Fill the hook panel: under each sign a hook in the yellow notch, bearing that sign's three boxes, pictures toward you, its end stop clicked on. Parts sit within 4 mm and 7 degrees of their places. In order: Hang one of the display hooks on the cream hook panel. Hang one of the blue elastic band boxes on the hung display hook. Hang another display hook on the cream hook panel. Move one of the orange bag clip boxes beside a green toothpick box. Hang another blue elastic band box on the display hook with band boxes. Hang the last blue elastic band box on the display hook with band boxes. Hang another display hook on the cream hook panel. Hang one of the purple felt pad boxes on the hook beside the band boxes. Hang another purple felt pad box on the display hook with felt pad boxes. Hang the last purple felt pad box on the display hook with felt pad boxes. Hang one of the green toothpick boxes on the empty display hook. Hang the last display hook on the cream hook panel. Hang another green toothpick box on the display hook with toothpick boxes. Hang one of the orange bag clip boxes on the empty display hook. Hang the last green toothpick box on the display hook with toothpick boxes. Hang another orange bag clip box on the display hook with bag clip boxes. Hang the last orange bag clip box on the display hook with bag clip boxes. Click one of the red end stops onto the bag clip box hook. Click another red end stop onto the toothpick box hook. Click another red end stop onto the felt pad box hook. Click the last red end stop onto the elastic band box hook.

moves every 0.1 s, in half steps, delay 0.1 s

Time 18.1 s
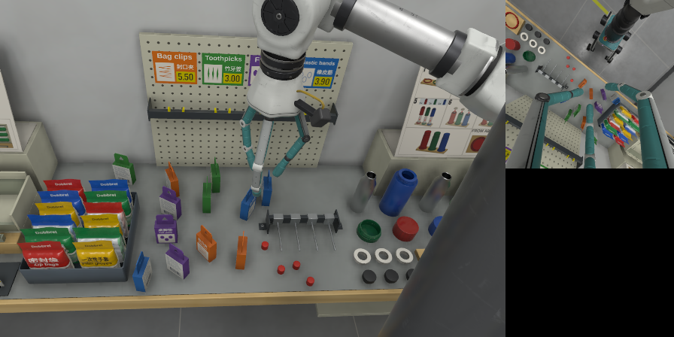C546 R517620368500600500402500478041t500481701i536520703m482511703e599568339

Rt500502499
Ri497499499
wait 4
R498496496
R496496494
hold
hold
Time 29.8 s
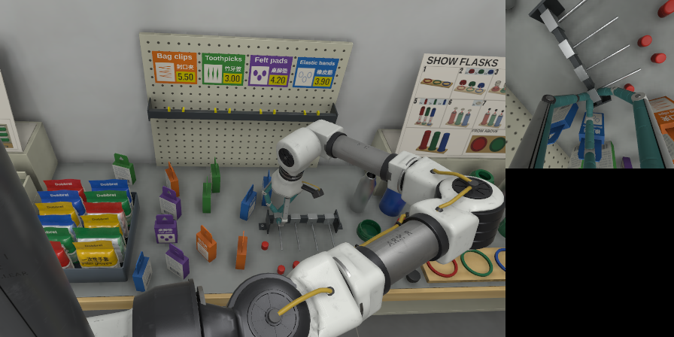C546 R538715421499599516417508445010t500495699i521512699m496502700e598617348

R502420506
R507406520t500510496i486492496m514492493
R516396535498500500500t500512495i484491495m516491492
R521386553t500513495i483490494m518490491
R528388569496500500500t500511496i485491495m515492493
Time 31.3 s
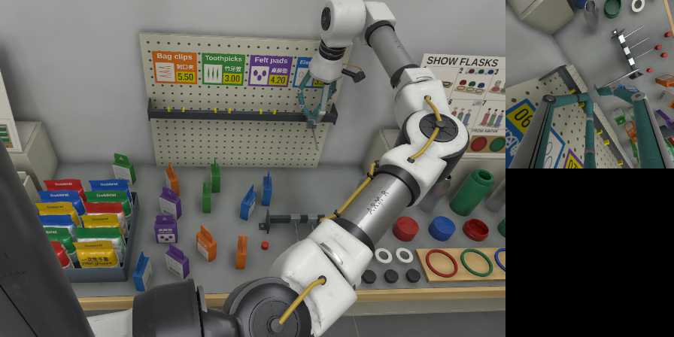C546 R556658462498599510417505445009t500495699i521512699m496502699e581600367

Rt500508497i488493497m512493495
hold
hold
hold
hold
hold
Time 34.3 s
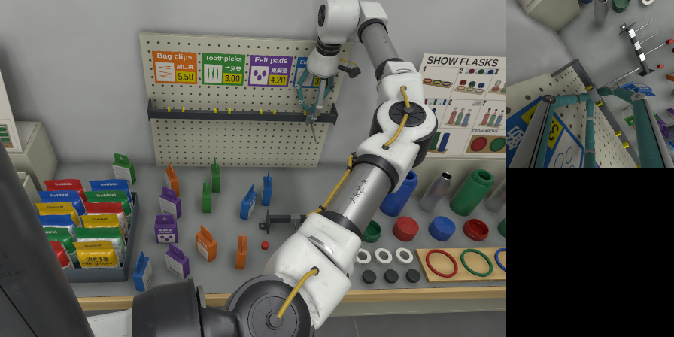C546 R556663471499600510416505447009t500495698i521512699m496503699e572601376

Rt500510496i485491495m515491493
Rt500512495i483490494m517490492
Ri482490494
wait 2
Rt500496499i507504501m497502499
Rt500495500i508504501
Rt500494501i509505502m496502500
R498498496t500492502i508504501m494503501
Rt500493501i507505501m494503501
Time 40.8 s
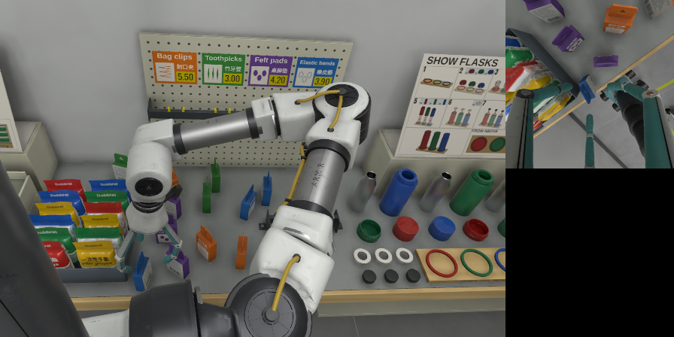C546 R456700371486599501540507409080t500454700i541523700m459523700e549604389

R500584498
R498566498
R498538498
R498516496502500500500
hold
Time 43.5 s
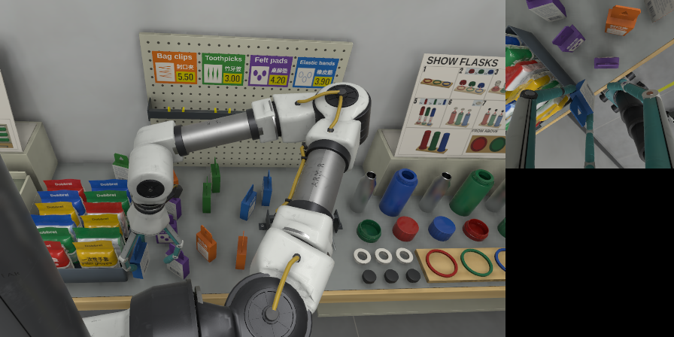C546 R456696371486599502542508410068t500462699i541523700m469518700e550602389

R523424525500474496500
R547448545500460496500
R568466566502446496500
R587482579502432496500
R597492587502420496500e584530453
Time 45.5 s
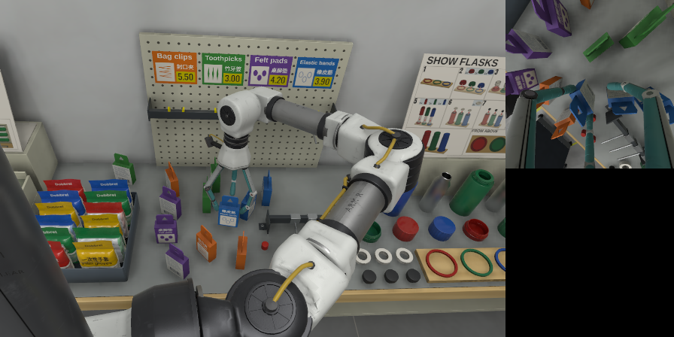C546 R504707419499599485591507542068t500462699i541523700m469518700e574617376

hold
hold
hold
R500512496502502500500
R500526496504504498500
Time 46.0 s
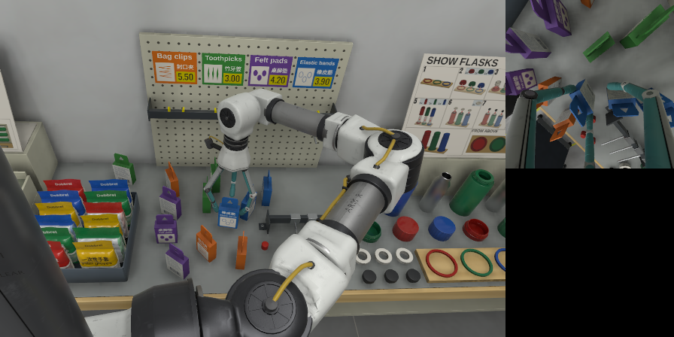C546 R504708418499599486590507542068t500462699i541523700m469518700e574618376

R502536494504504498500
R500534496
R500522496
R498510498
hold
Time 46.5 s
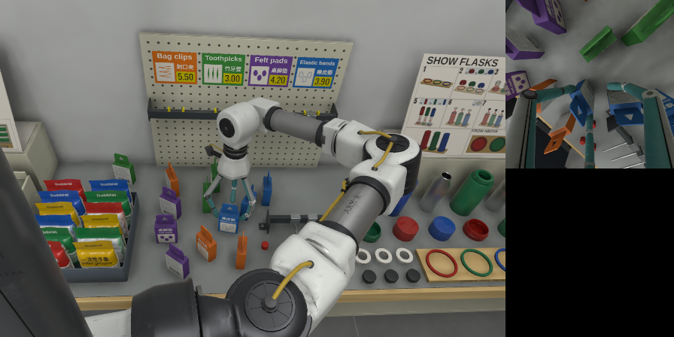C546 R504714418499599487591506540068t500462699i541523700m469518700e574620376

hold
hold
Rt500493501m494504501
Rt500492501m493504501
Rt500492501m493504501
Rt500495499m496502499
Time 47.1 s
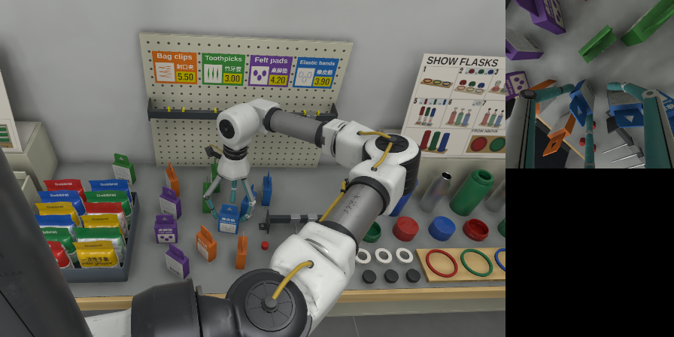C546 R504715418499599488591506540075t500456700i541523700m464520701e574620376

Rt500498499m498502499
Rt500500499m498501499
Rt500501500m499501499
Rt500501500
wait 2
R500472498e506488496
R500446498e508476494
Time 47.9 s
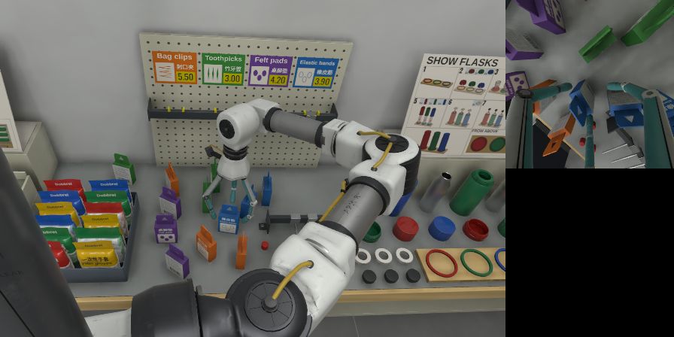C546 R504715418499599488591506540081t500453699i541523700m460523699e574620376

R498412498502498500500e511466489
R498398494504494500500e515462485
R498408492518474499500
R497430488532452498500
R495450484542436494500
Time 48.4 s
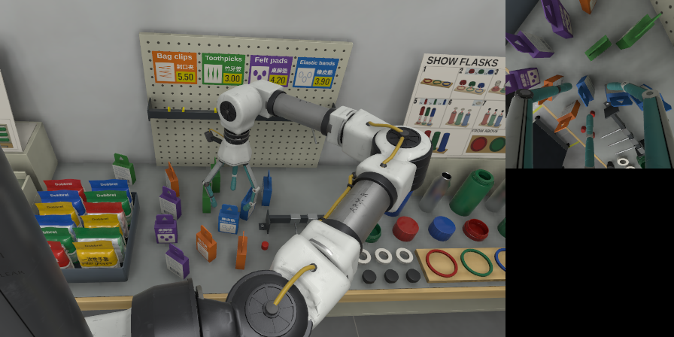C546 R504699418499600491589504544081t500453699i541523700m460523699e576613374

R497460480545430489500
R495468476547428485500
R492476472547428479500
R492486464547430475500e523486473
R490494459544434471500e515488481
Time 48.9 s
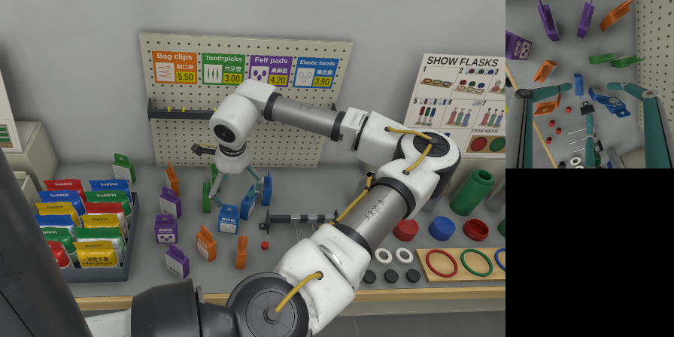C546 R504691417503597525557478579081t500453699i541523700m460523699e583610367

R492500456540440470500e509492487
R496506458536450470500e508502494
R498514468525466477500
R497518478515480485500
R497516488
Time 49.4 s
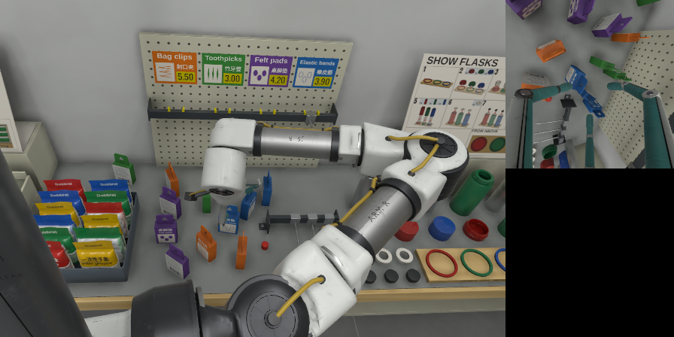C546 R503691411506584553514446583081t500453699i541523700m460523699e584608366

hold
hold
hold
R498518496
R498540496500502500500
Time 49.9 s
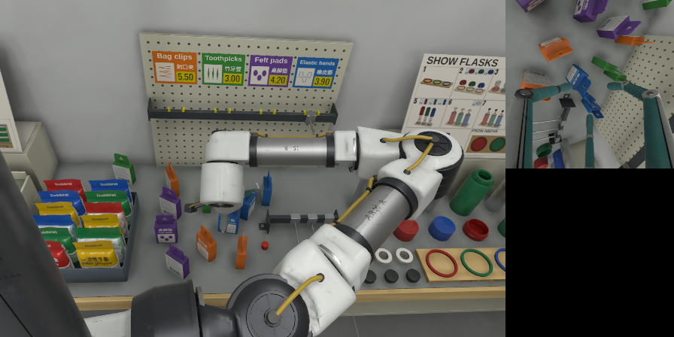C546 R503693410506583556509444582081t500453699i541523700m460523699e583609367

R498566494
R498580496500504500500
R498588494
R498586496
R498570496
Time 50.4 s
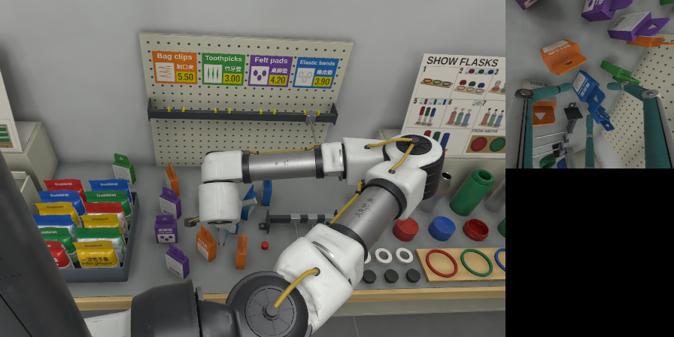C546 R503708409508583555511444582081t500453699i541523700m460523699e580615371

R500550496e498520504
R500526496e502508500
hold
R498502498
hold
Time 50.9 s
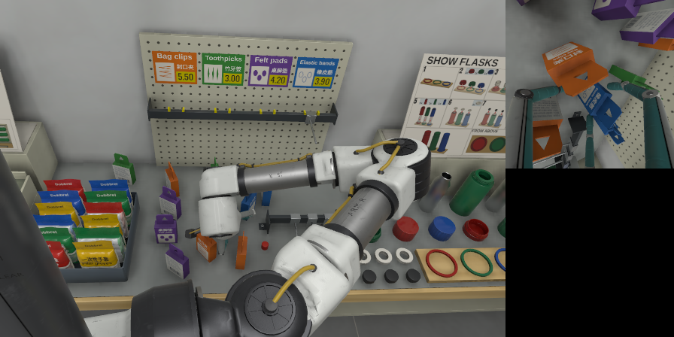C546 R503717409508583555511444582081t500453699i541523700m460523699e578619373

R498498498
hold
Ri494497500m506497500
hold
Ri494497500m505497500
Ri495497500m505497500
Ri495497500m505497500
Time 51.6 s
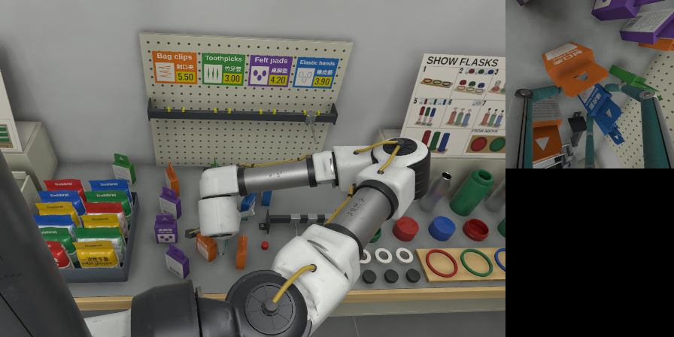C546 R503717409508583555511444582072t500453699i535520700m465520700e578619373

Ri495497500m505497500
Ri494497499m505497499
Rm506497499
Rm507497499
Rm507498499
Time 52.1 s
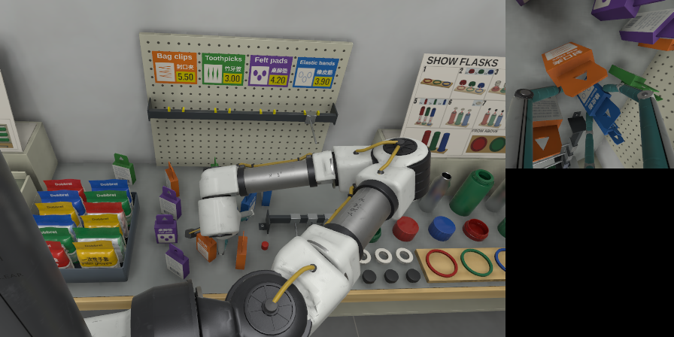C546 R503717409508583555511444582068t500453699i533518700m467518700e578619373

Rm508499499
Rm508500499
hold
hold
R498472498
R498442498
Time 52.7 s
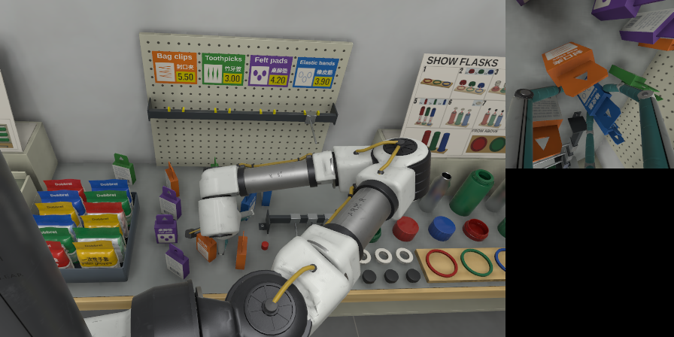C546 R503717409508583555511444582068t500453699i533518700m468519700e578619373

R498404498
R500380498500500500500
R504374500
R510380505e537456454
R533402512500498500500e554472433
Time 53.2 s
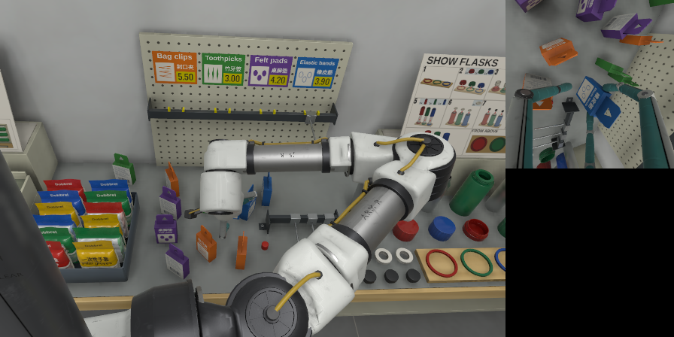C546 R504696409507583555511444582068t500453699i534517700m469519700e583612368

R557424523500496500500
R588450535500492500500
R609468544500490500500
R625478553500490500500
R631480557502490500500
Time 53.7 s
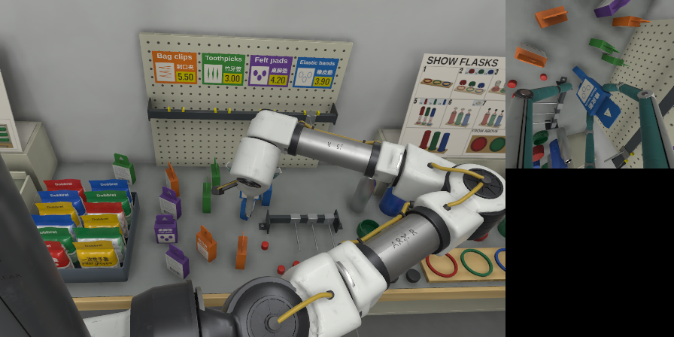C546 R519684416504583555507445583068t500453699i534517700m469519700e597612349

R635482559502488498500
R637482556502488498500
R631484555502490498500
R621484549502492500500
R594486539502494500500e507522454
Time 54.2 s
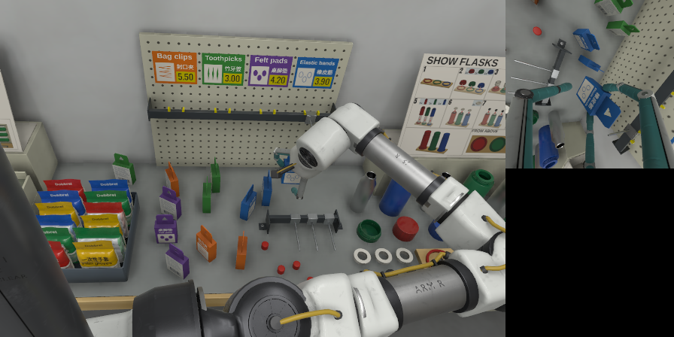C546 R547680429500583555500445583068t500453699i534517700m469519700e607622325

R568490526e504516472
R535492514e501512486
hold
hold
hold
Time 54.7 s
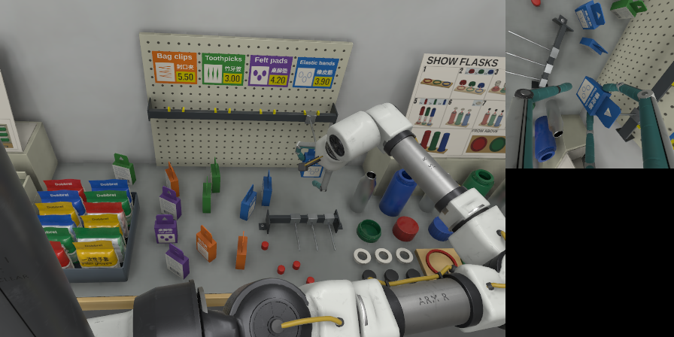C546 R559679434499583556499444583068t500453699i534517700m469519700e608625319

hold
hold
R496494508498500500500
R497492518496500502500
R496492530
R496494538
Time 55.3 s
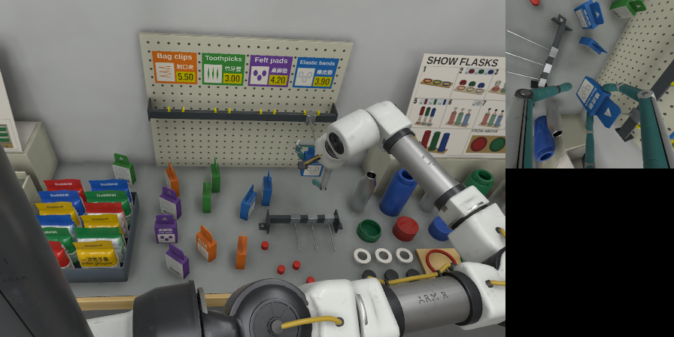C546 R559679435499583555499445583068t500453699i534517700m469519700e608624321

R495494550
R494494564
R492494577
R492496579
R492494567
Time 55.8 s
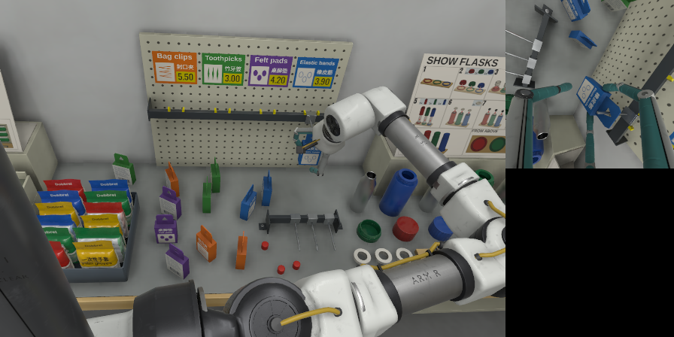C546 R558678447498584554499446584068t500453699i534517700m469519700e605619331

R493494548
R495498526
R497502510
hold
hold
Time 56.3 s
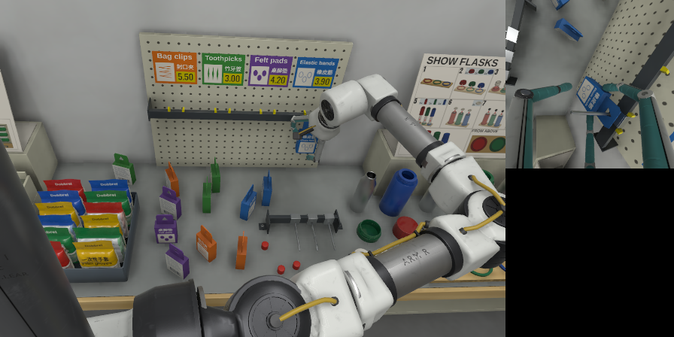C546 R557678457498584554499446584068t500453699i534517700m469519700e602616340

R498498498
hold
hold
Ri507504501m493504501
hold
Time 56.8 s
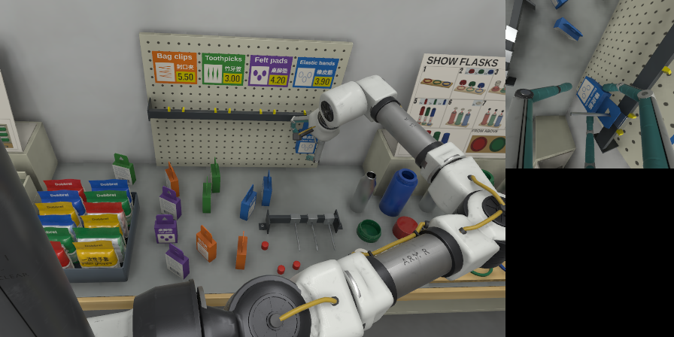C546 R557679457498584554499446584068t500453699i534517700m469519700e602616340

Ri507504501m493504501
Ri505503500m495503500
Ri503503499m496502499
Ri503503499m496502499
Ri502503499m496502499
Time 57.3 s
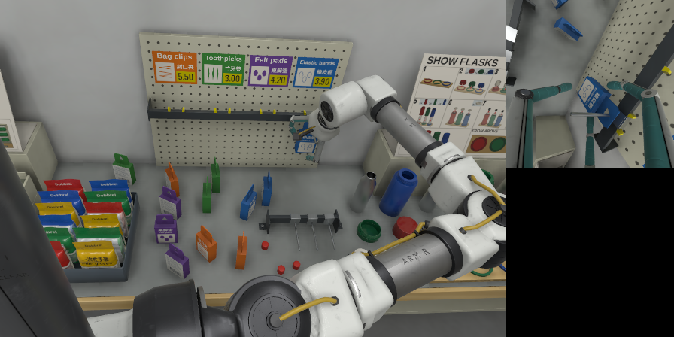C546 R557679457498584554499446584082t500453699i543523700m459524700e602616340

hold
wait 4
R500496496
hold
hold
R498496496
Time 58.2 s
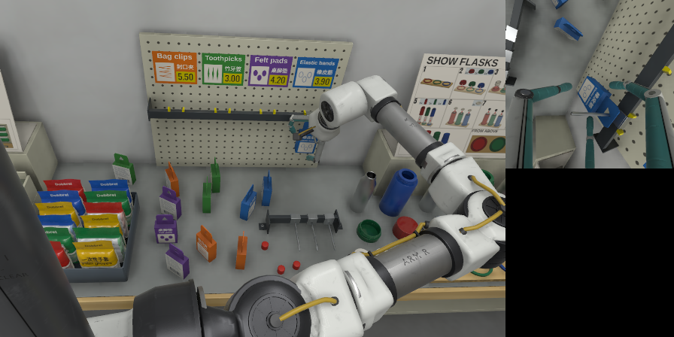C546 R557679457498584554499446584087t500453699i545525699m456526699e602616340

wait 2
R499490476t500506500i495497500m505497500
R501484452t500511500i490495500m510494500
R504478424t500512500i489494500m510494500
R503478410498500500500t500512500i490494500m510494500
R499492408488498499500t500512500i490494500m510494500
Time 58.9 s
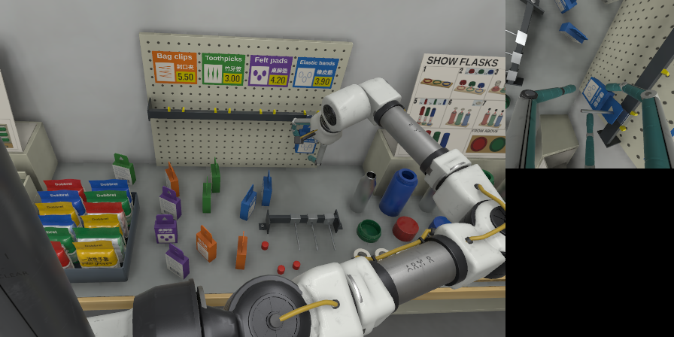C546 R558677451498584555499445584066t500463699i536521699m464521699e604618334

R493510414474496497500t500505500i490494500m510494500
R486536431454494495500t500505500i490495500m510494500
R481560447440492495500t500504499i496498499m503498499
R476586455446492495500t500510498i492496498m508495498
R473604453462494496500t500500501i499499500m501499500e486494541
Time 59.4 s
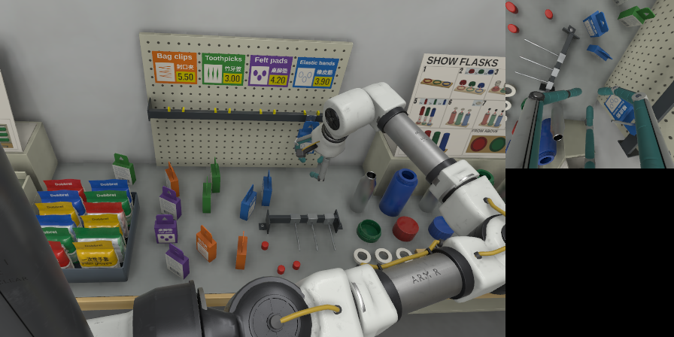C546 R557682433499593536496464593036t500476699i521513699m478513699e605619333

R473608447t500502500i494496499m507496499e499506510
R475598449t500496501i502501501m498501501e504510494
R480578461498500500500e506512492
R484554473e506510492
R491528484e504506494
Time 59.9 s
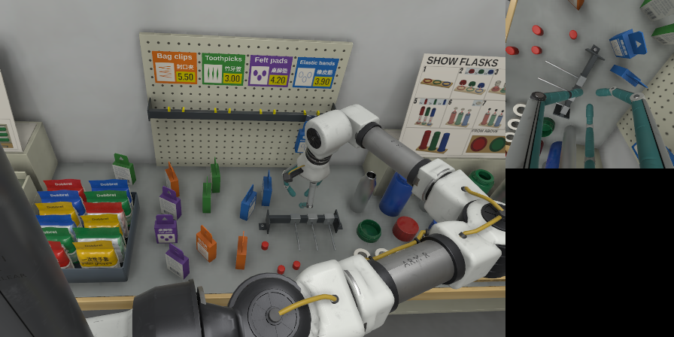C546 R552703423500598519493481598031t500477699i519511699m481511699e603619337

R495510490e502504496
Re502500496
hold
hold
hold
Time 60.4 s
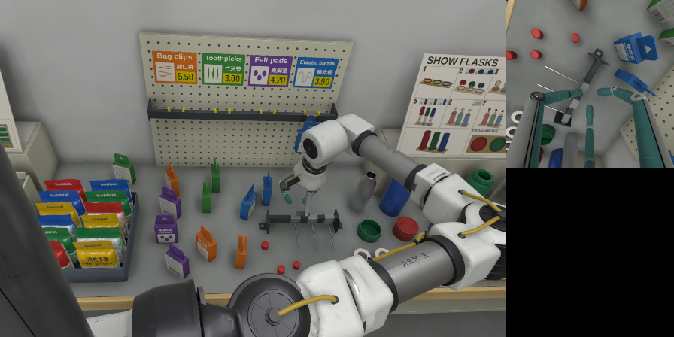C546 R551707421499598519493481598033t500477699i520511699m480511699e603620337

Rt500494500i496498501m504498501
hold
Rt500494500i495497500m505497500
Rt500495500i496498499m504498499
hold
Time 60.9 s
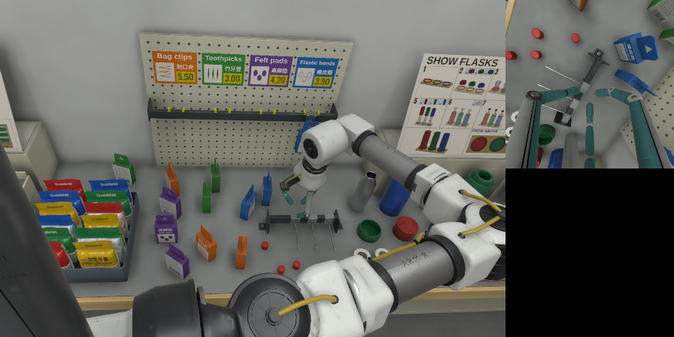C546 R551707421499598519493481598031t500469699i515509700m485509700e603620337

Ri499499500
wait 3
R498520500
R498542500
R498556498
R498552496
